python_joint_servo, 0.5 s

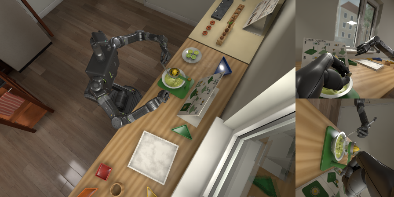R joints 77 42 -45 85 100 -70 -93, 608 -162 182, 72 24 -65, -35 93 -4, 0, tips 21 44 80, 17 48 124, 6 43 75, -10 40 67, -22 39 60. L joints 49 53 -30 100 126 -51 -7, 491 151 175, -15 -85 -51, -77 42 -48, 0, tips 15 -39 124, 24 -50 125, 6 -52 125, -10 -42 56, -22 -42 51. Torso joints 244. Base. Camera 664 -687 1387, -16 37 -92, 97 24 -8
right.servo_j([1.349, 0.732, -0.790, 1.485, 1.739, -1.221, -1.627])
right.gripper.move(0.000)
right.move_thumb(0.021, 0.044, 0.080)
right.move_index(0.017, 0.048, 0.124)
right.move_middle(0.006, 0.043, 0.075)
right.move_ring(-0.010, 0.040, 0.067)
right.move_little(-0.022, 0.039, 0.060)
left.servo_j([0.853, 0.927, -0.519, 1.737, 2.197, -0.885, -0.123])
left.gripper.move(0.000)
left.move_thumb(0.015, -0.039, 0.124)
left.move_index(0.024, -0.050, 0.125)
left.move_middle(0.006, -0.052, 0.125)
left.move_ring(-0.010, -0.042, 0.056)
left.move_little(-0.022, -0.042, 0.051)
torso.move(0.244)
base.move(0.000, 0.000, 0.000)

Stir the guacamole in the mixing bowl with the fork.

right.servo_j([1.349, 0.732, -0.790, 1.484, 1.739, -1.221, -1.628])
right.move_index(0.017, 0.048, 0.125)
right.move_ring(-0.010, 0.040, 0.066)
left.servo_j([0.674, 0.795, -0.405, 1.703, 2.276, -0.843, -0.466])
left.move_thumb(0.017, -0.055, 0.117)
left.move_index(0.022, -0.043, 0.122)
left.move_middle(0.006, -0.044, 0.121)
left.move_ring(-0.011, -0.042, 0.056)
left.move_little(-0.021, -0.041, 0.051)
